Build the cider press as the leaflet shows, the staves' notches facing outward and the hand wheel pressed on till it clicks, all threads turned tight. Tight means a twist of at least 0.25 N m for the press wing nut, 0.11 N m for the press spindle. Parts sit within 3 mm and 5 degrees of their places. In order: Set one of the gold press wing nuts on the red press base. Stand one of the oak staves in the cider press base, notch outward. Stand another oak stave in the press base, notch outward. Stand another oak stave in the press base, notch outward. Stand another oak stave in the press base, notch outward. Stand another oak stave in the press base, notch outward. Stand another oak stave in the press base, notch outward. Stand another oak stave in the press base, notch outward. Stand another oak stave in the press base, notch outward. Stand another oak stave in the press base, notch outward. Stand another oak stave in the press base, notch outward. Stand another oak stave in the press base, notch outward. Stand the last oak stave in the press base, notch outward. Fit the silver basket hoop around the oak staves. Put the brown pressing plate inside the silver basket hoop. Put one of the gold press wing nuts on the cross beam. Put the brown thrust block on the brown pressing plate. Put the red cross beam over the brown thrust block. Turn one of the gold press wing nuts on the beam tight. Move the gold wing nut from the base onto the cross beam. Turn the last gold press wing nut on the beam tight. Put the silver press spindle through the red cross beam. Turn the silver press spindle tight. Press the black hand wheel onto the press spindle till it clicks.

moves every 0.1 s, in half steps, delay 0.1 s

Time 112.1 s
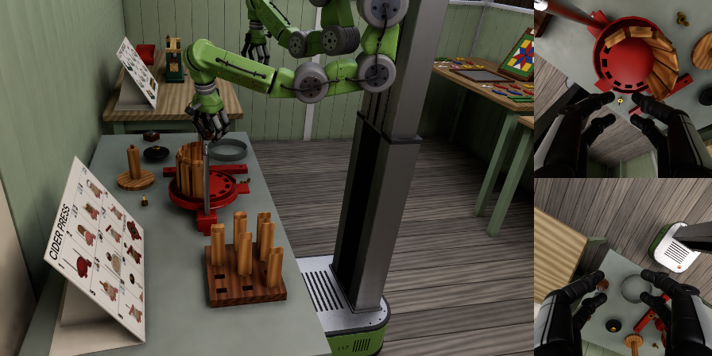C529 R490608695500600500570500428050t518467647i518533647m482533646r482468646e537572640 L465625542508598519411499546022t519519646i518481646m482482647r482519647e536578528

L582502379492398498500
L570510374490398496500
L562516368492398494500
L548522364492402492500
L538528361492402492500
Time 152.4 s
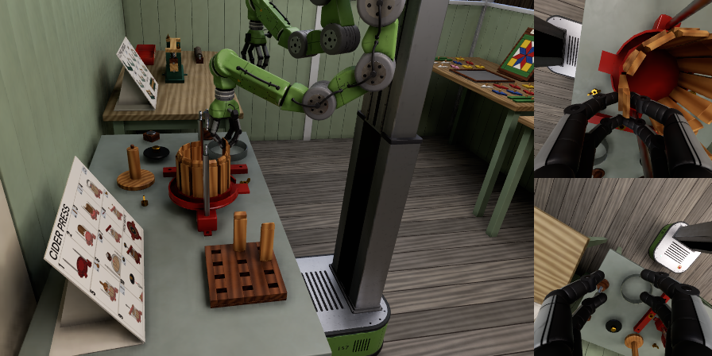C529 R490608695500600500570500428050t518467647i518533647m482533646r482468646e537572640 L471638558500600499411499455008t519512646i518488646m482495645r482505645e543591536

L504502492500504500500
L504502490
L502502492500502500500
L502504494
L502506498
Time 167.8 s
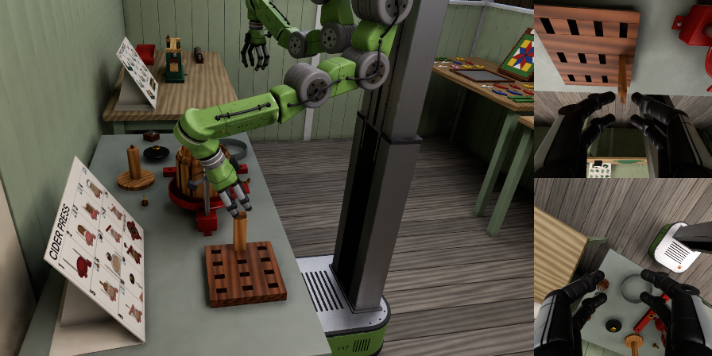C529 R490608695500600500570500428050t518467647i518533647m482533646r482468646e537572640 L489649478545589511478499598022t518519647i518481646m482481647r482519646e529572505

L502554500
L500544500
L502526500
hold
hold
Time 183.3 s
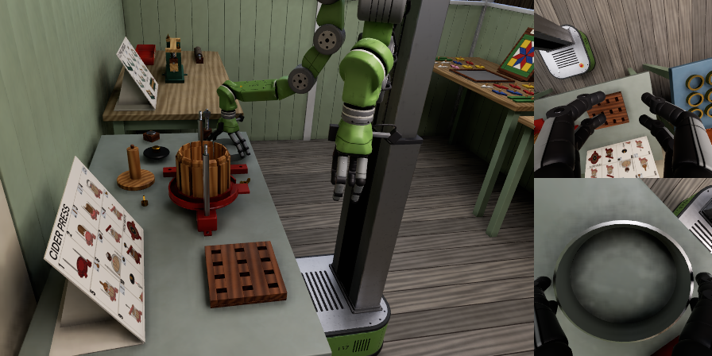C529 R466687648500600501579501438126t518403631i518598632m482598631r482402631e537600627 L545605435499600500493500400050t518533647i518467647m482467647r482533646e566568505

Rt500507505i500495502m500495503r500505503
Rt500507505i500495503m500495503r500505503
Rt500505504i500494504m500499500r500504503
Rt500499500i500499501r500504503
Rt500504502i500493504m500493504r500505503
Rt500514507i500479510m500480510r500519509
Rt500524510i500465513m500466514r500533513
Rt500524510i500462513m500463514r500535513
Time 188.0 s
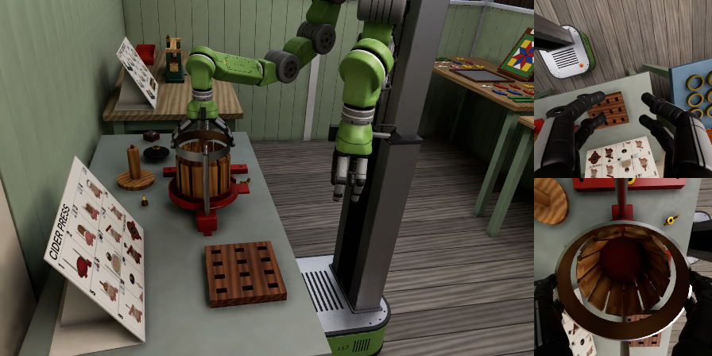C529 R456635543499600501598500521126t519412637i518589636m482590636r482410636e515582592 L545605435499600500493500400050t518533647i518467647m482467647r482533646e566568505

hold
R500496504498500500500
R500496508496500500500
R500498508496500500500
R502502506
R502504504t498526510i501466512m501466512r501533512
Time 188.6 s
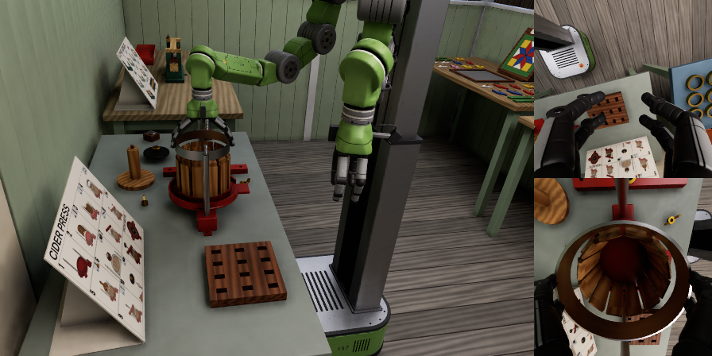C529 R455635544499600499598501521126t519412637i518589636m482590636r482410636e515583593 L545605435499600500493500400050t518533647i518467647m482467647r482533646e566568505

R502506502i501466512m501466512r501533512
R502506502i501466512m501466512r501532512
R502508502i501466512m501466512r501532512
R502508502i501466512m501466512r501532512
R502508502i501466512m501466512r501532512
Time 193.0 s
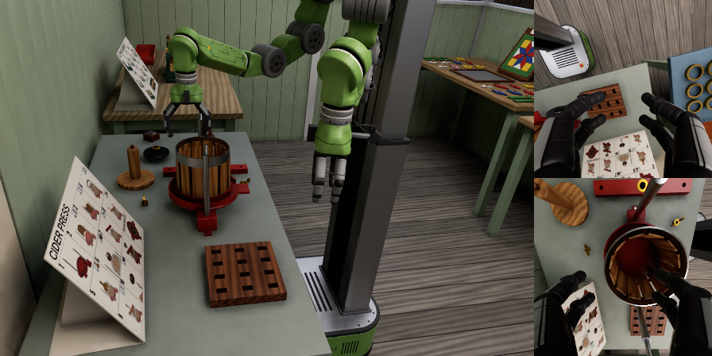C529 R442623541500600499598500520092t519442647i518550647m482549647r482451647e499578589 L532605432499600500493500400050t518533647i518467647m482467647r482533646e551568502

Rt500509500i500489500m500489500r500511500 B545501500
R510494504500500500500t500510500i500496500m500495500r500505500 B537500500
Rt500510500i500495500m500496500r500504500 B527500500
Rt500510500 B515500500
Rt500499500m500497500r500503500
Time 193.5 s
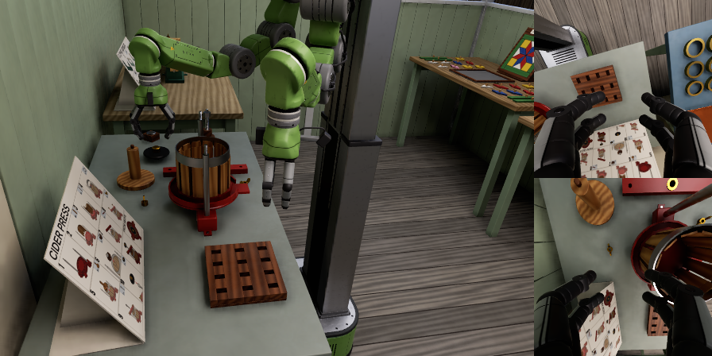C529 R419623536501600500598499520063t519458647i518537647m482536647r482464647e478578584 L509605427500600500493500400050t518533647i518467647m482467647r482533646e530568497

Rt500506499i500486498m500488498r500513498
R504496504t500503500i500499500m500500499r500501500
Rt500508499i500492498m500493499r500507499
Rt500502500i500506500m500506501r500494501
hold
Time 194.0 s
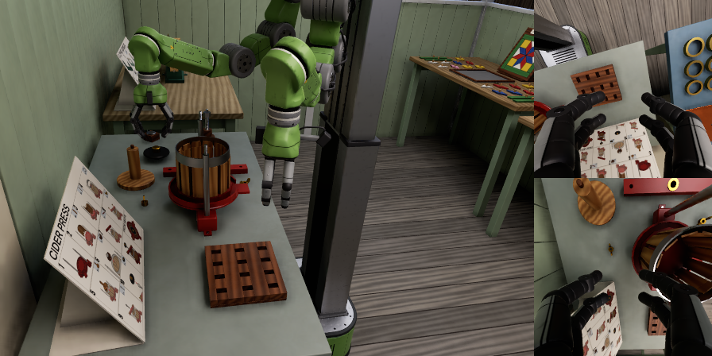C529 R420623536500600500598500520050t519465647i518530646m482530646r482470646e477578584 L510605427499600500493500400050t518533647i518467647m482467647r482533646e529568497

hold
hold
hold
hold
R485508524
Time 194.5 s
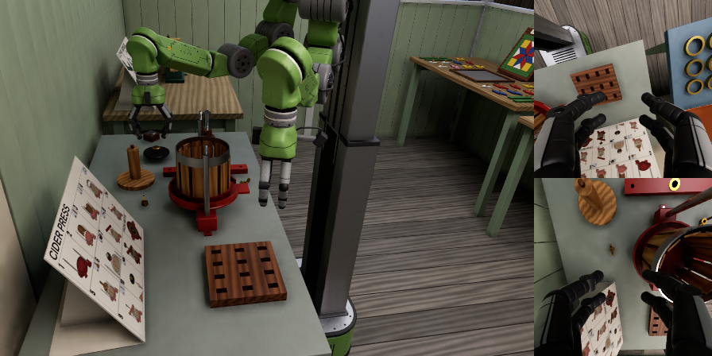C529 R419623536501600500598500520053t519465647i518535646m482535647r482466647e477578584 L509605427499600500493500400050t518533647i518467647m482467647r482533646e529568497

R464522551
R442538580
R431546598
R423550608
R423550610500500502500
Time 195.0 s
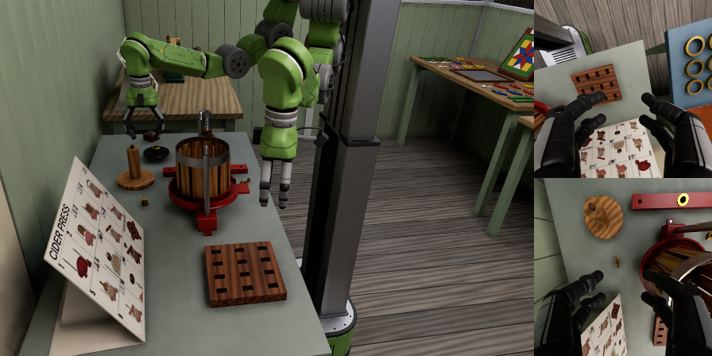C529 R407631553501600500598499520053t519465647i518535646m482535647r482465647e472580592 L509605427499600500493500400050t518533647i518467647m482467647r482533646e529568497

R429548602
R439542590
R452530567
R469518545
R487508522
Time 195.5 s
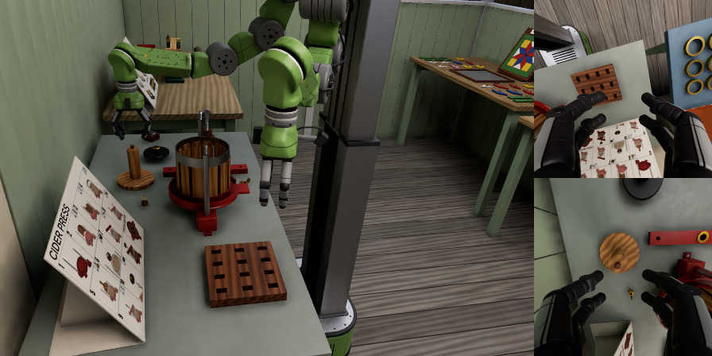C529 R391642574501600500598499520053t519465647i518535646m482535647r482465647e464580598 L509605427499600500493500400050t518533647i518467647m482467647r482533646e529568497

hold
hold
hold
hold
R500498502
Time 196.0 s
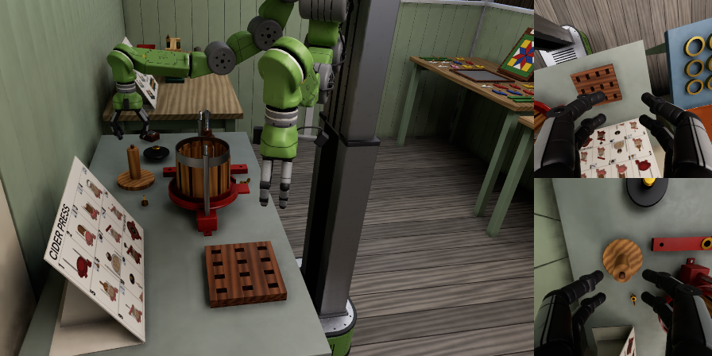C529 R390643576500600500598500520053t519465647i518535646m482535647r482465647e463580599 L509605427499600500493500400050t518533647i518467647m482467647r482533646e529568497

hold
hold
R502520502
R500542502
R502558502
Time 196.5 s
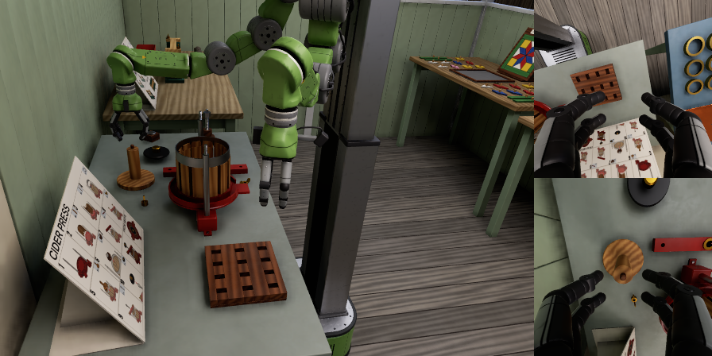C529 R389646576500600500598500520053t519465647i518535646m482535647r482465647e463580599 L509605427499600500493500400050t518533647i518467647m482467647r482533646e529568497

R500558502500500502500
R502550502
R502536502
R502518502
R502506502
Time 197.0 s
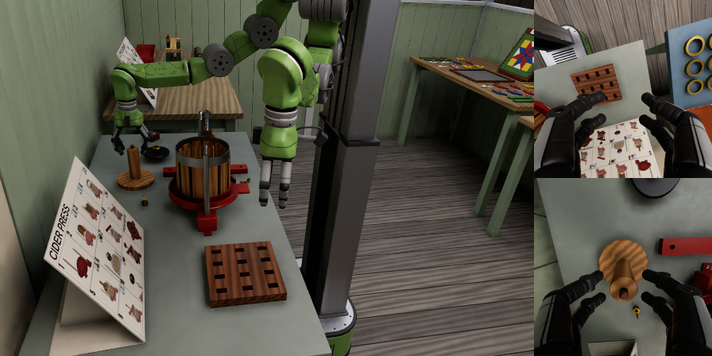C529 R389658576500600500598500520053t519465647i518535646m482535647r482465647e462581598 L509605427499600500493500400050t518533647i518467647m482467647r482533646e529568497

hold
hold
Rt500505500i500495500m500495500r500505500
hold
Rt500505500m500495500r500505500
Rt500505500i500495500m500495500r500506500
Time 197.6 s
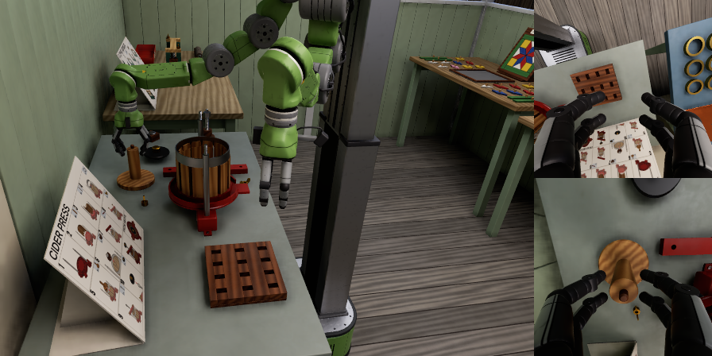C529 R389659576500600500598500520046t519470647i518531646m482531647r482469647e462582598 L509605427499600500493500400050t518533647i518467647m482467647r482533646e529568497

Rt500505500m500495500r500506500
Rt500505500i500495500m500495500r500506500
Rt500505500i500496500m500495500r500506500
Rt500505500i500496500m500495500r500506500
Rt500505500i500496500m500495500r500506500
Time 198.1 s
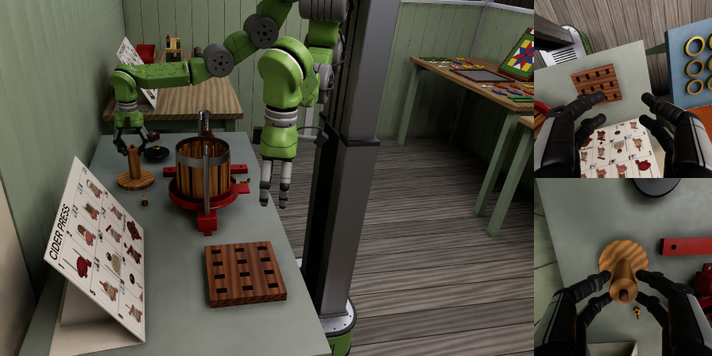C529 R389658576500600500598500520032t519477647i518525646m482524647r482477647e462582599 L509605427499600500493500400050t518533647i518467647m482467647r482533646e529568497

Rt500505500i500496500m500495500r500506500
Rt500505500i500496501m500495500r500501500
Rt500505500i500496500m500500499
Rt500501500i500495500m500501499
Ri500494500
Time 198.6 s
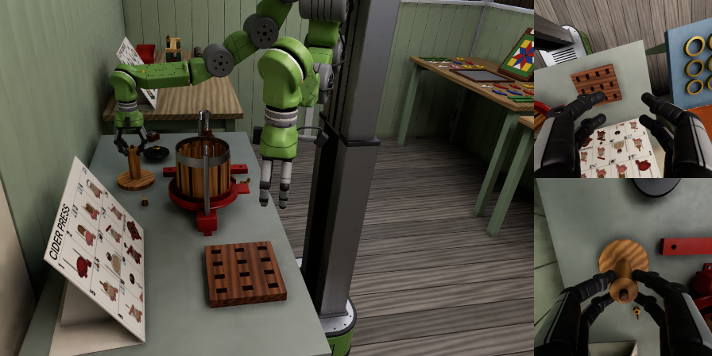C529 R389658576500600500598500520021t519483647i518520647m482521647r482480647e462582598 L509605427499600500493500400050t518533647i518467647m482467647r482533646e529568497

Rt500505498i500494498m500492498r500508497
Rt500513495i500485494m500482494r500518493
Rt500519492i500477489m500474490r500527488
Rt500516493i500479491m500477491r500524490
R502480502t499512495i500484493m500482494r500519493
R502450502i500483493
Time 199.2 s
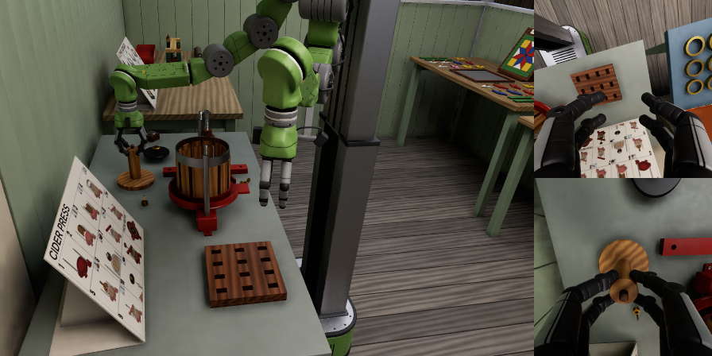C529 R389659576500600500598500520013t520487646i518517646m482519646r482483646e462582599 L509605427499600500493500400050t518533647i518467647m482467647r482533646e529568497

R502430502t499512495i500482493m500480493r500520492
R502430502t499513494i500480491m500478491r500523490
R502448502t499514493i500478489m500475489r500525488
Rt498514493i500477489m500475489r500526488
R502492502
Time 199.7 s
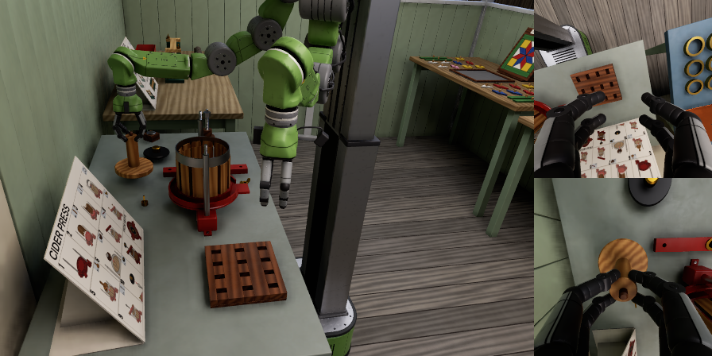C529 R389645576499600500598501520009t521490645i518515645m482518646r482483647e464581599 L509605427499600500493500400050t518533647i518467647m482467647r482533646e529568497

hold
hold
B496500500
B483500500
B468501499
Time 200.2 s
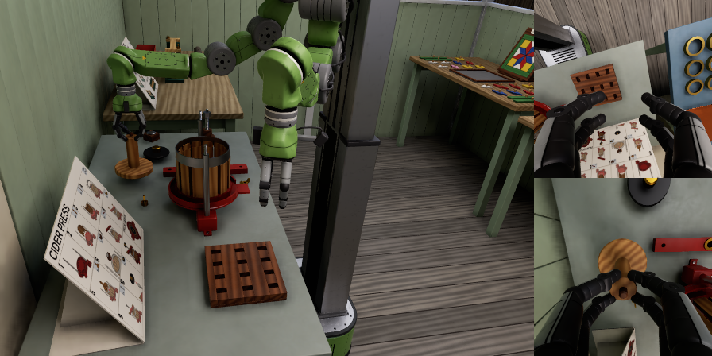C529 R389645576500600500598500520007t521491644i518514645m482519646r482482647e464580599 L509605427500600500493500400050t518533647i518467647m482467647r482533646e530568497

B461501499
B464501499
B478500500
hold
R480510497
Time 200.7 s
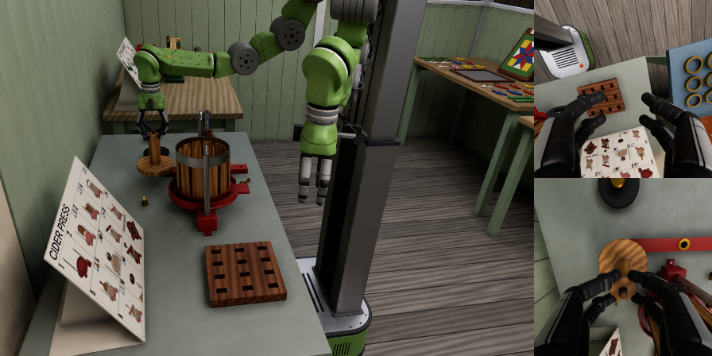C529 R408643580498600500598501520007t521491644i518514645m482519646r482482647e480581602 L528604430498600499492499400050t518533647i518467647m482467647r482533646e545568500

hold
hold
hold
hold
hold
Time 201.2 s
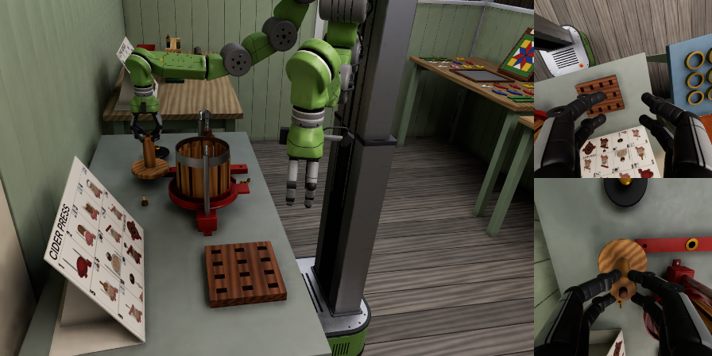C529 R403645579500600500598500520007t521491644i518514645m482519646r482482647e479580602 L522605429500600500492500400050t518533647i518467647m482467647r482533646e544568500

hold
hold
hold
R506474494
R522442489
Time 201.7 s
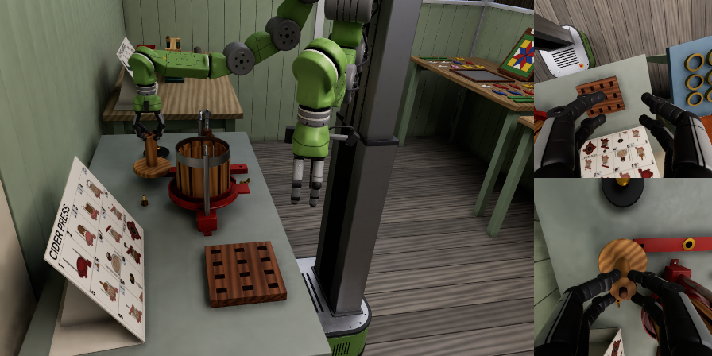C529 R404645579500600500598500520007t521491644i518514645m482519646r482482647e479580602 L524605430500600500492500400050t518533647i518467647m482467647r482533646e545568500

R533406481 L510496504
R541384477500498500500
R543372471
R543374467500498498500
R549382459
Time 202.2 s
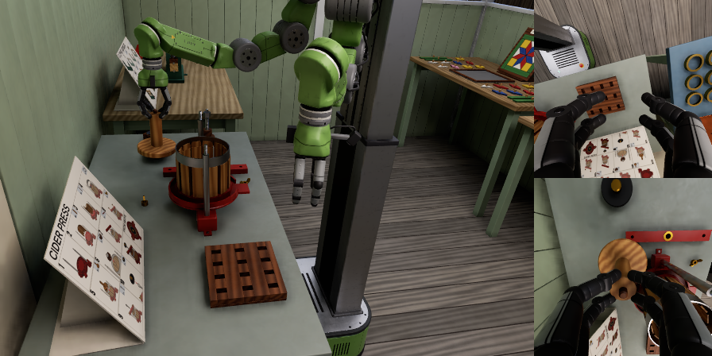C529 R413619573498600500598502521007t521491644i518514645m482519646r482482647e483576600 L525605430499600500492500400050t518533647i518467647m482467647r482533646e545568500

R561394452
R578418444
R592444437
R606470431500500496500
R608486431
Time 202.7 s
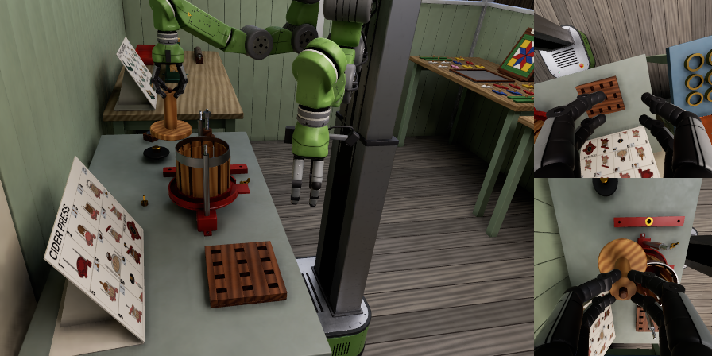C529 R431599559499600500598501521007t521491644i518514645m482519646r482482647e492565596 L524605430500600500492500400050t518533647i518467647m482467647r482533646e545568500

R600498437
R584502447500502498500
R567508460
R549514473
R528518485
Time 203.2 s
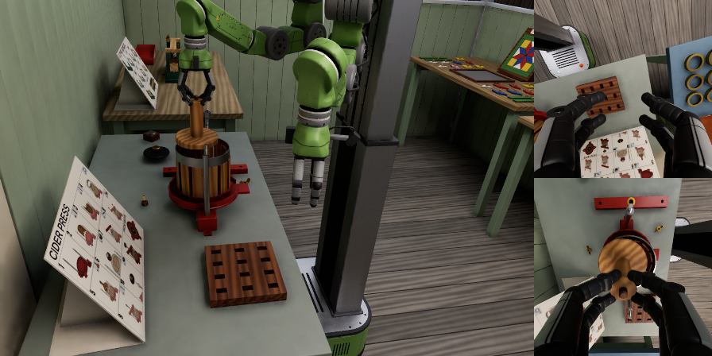C529 R452599545499600500598500521007t521491644i518514645m482519646r482482647e504564594 L524605430499600500492500400050t518533647i518467647m482467647r482533646e545568500

R512520496
R504512502
Re504478504
hold
hold
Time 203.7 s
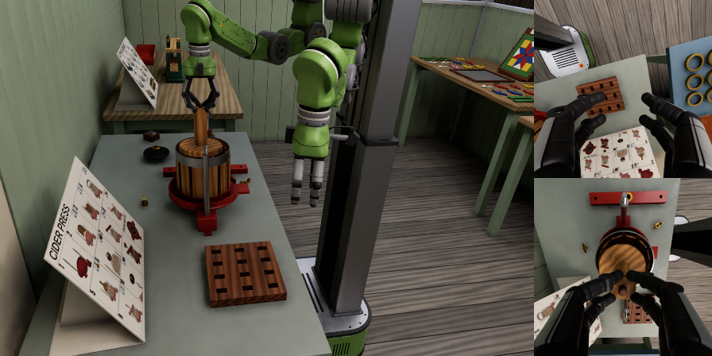C529 R454603543500600500598500521003t520494643i518512645m482518646r482481647e506568594 L524605430499600500492500400050t518533647i518467647m482467647r482533646e545568500

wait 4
Re502474504
Re502474504
Re502474504
Re502474504
hold
hold
R504496504504500500500
R506494506508500500500
R508492506510500500500
R506494506510500502500
R506504504
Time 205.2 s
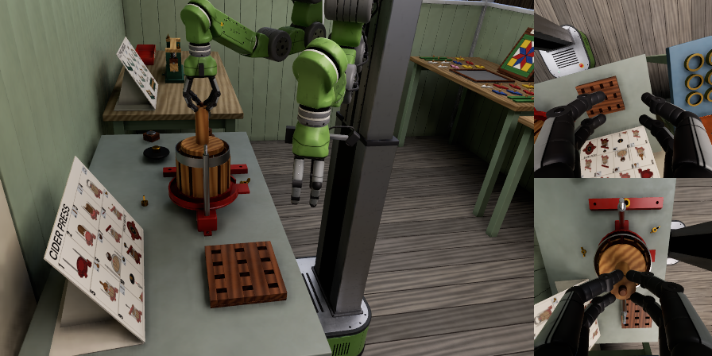C529 R455602544500600506598498520003t520494643i518512645m482518646r482481647e506565593 L524605430499600500492500400050t518533647i518467647m482467647r482533646e545568500

R504518502502500500500e502506500
R502530504e502512502
R500538504e502518504
R502550504
R502560502e506526506
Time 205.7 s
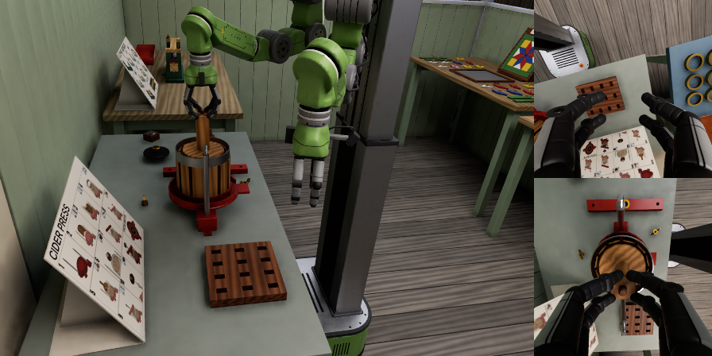C529 R455610544500600508598498520003t520494643i518512645m482518646r482481647e507567593 L524605430499600500492500400050t518533647i518467647m482467647r482533646e545568500

R502566502
R502568502
R504564502
R502556502
R502544502
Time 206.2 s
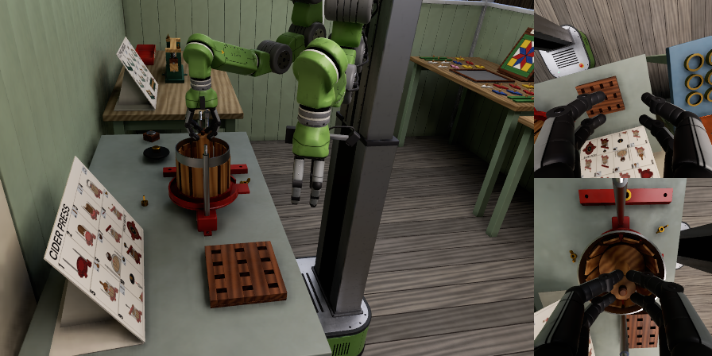C529 R456627544501600508598498520003t520494643i518512645m482518646r482481647e508575594 L524605430499600500492500400050t518533647i518467647m482467647r482533646e545568500

R502534504
R502522504
R502512504
R502502502
R502500502
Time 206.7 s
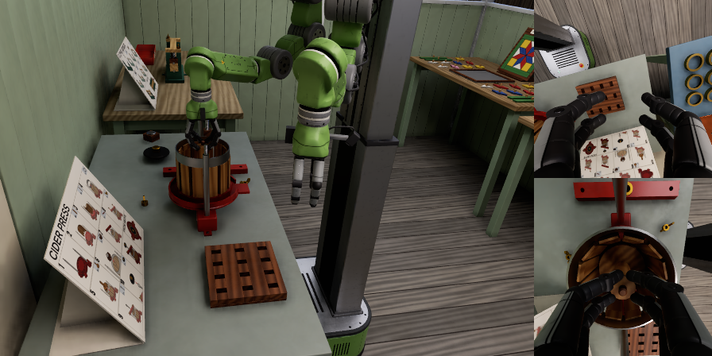C529 R456634544500600508598498520003t520494643i518512645m482518646r482481647e509580595 L524605430499600500492500400050t518533647i518467647m482467647r482533646e545568500

hold
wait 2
Lt500494500i500506500m500505500r500495500
R502500502 Lt500489500i500511500m500511500r500489500
R502502500 Lt500488500i500512500m500512500r500488500
R502506500t499508496i500481491 Lt500498499i500503499m500503499r500497499
